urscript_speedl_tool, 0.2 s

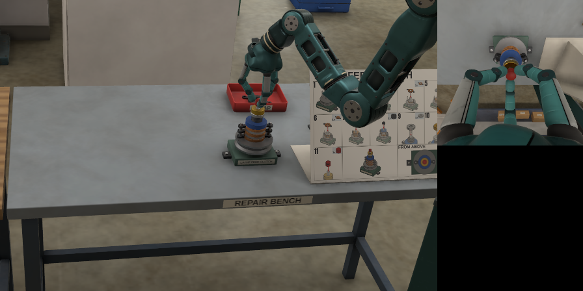R 192 906 1708, 0 100 0, 95 0 -31, 19, tips 0 -15 151, 16 9 152, -18 10 153. Base. Camera 1087, 5 53 85, 100 -9 0

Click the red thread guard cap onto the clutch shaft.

speedl(in_tool([-0.001, 0.000, -0.002, 0.00, 0.00, 0.00]), a=5)
rq_move(188)
set_thumb([0.000, -0.052, 0.004])
set_index([0.037, 0.019, -0.001])
set_middle([-0.040, 0.026, -0.002])
set_base([0.000, 0.000, 0.00])
